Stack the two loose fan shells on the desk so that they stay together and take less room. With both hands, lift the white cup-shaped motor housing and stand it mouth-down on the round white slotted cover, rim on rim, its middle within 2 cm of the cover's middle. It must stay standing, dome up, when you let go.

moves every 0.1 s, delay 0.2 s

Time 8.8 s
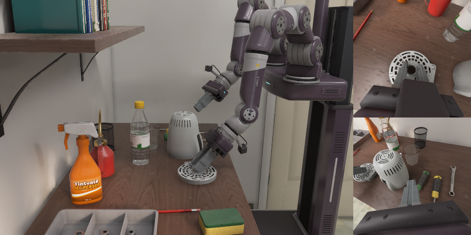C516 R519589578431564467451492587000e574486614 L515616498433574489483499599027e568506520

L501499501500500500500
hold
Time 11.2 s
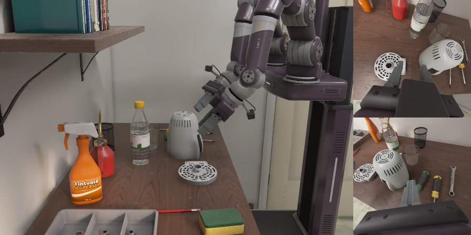C516 R519589578431564467451492587000e574486614 L519589519438576520515487598047e575480528

hold
hold
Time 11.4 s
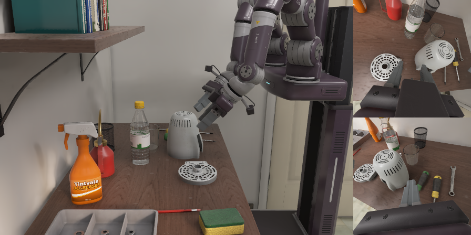C516 R519589578431564467451492587000e574486614 L519587521439576522518486597047e576479529

hold
hold
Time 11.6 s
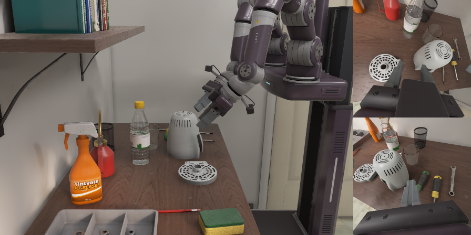C516 R519589578431564467451492587000e574486614 L519587521439576523518485597047e576479529

R498502499 L498502503500500500460
R494506497 L494506504500500500460
R489511494 L490512506500500500460
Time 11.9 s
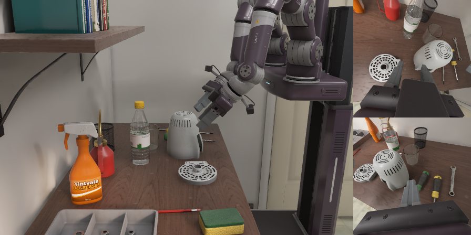C516 R519589578431564467451492587000e574487613 L519587521439576523518485597047e575479529

R485516491 L486517509
R480522486 L480522513
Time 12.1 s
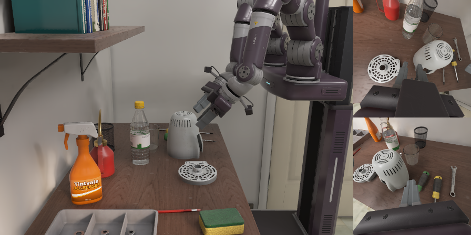C516 R517591577431564467451492587000e572490612 L517589522439576523518485597000e573482529

R477524482500500500500 L477525516500499501500
R483519483 L482519517
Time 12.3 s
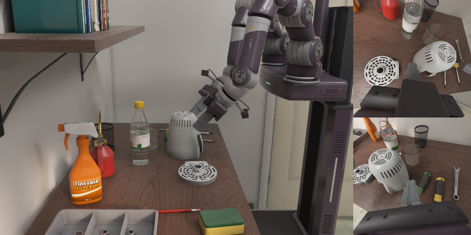C516 R513596574431564467451492587000e569495611 L514594524439576523519485597000e568486529

R491511485500500500500 L490511516
R497503486 L496504515
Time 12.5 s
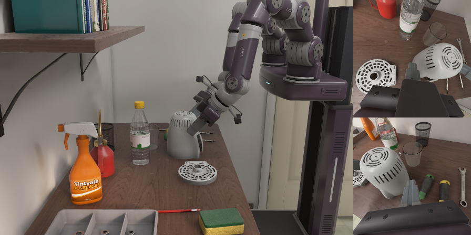C516 R508601570431565467452492587000e567501609 L508600528439576523518485597000e564491531

R501500487 L500500514
R502499492 L501499509
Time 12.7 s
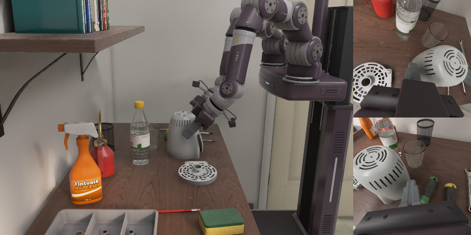C516 R506603567431565468452492587000e567504607 L506602531439576523518485597000e563492533

L501500508501501500500
hold
